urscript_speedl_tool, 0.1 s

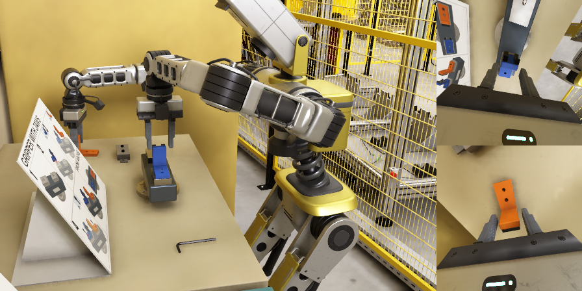R -439 570 1486, 0 100 0, 3 0 -100, 51. L -138 453 1189, 0 100 0, 96 0 26, 45. Base. Camera 611, 1 36 93, 100 -3 0

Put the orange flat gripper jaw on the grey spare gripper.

speedl(in_tool([0.001, -0.003, 0.033, 0.00, 0.00, 0.00]), a=5) # right
rq_move(136) # right
speedl(in_tool([-0.191, 0.005, 0.070, 0.01, 0.00, -1.29]), a=5) # left
rq_move(168) # left
set_base([0.000, 0.000, 0.00])
